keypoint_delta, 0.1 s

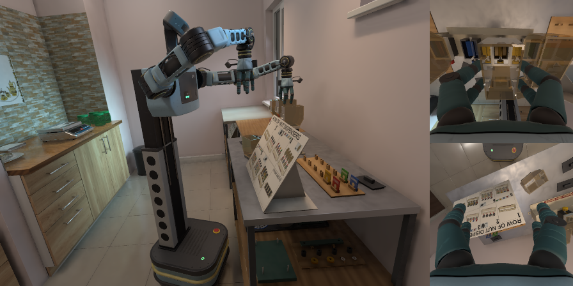R 134 91 1048, 0 100 0, 33 0 94, 112, tips 19 -66 131, 19 66 131, -19 66 131, -19 -66 131. L 405 204 1347, -2 100 -1, 1 -1 -100, 51, tips 19 33 131, 19 -35 131, -19 -35 131, -19 33 131. Base. Camera 494, -3 30 95, 100 9 0

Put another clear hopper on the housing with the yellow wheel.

R500500500i500500500m500500500r500500500 L506502502502501515503500485t500479495i500533490m500535489r500468490 B500500500
